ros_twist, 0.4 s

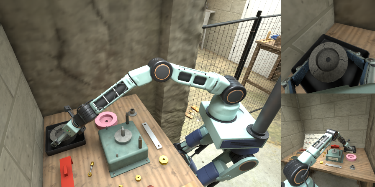R 853 26 838, 64 -25 -73, -37 -93 -1, 135. Base. Camera 474 648 1527, -3 -82 -58, -100 4 0

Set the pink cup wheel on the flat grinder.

twist: {linear: {x: 0.001, y: 0.000, z: 0.044}, angular: {x: 0.00, y: 0.00, z: 0.00}}
gripper: {position: 0.138}
cmd_vel: {linear: {x: 0.000, y: 0.000}, angular: {z: 0.000}}
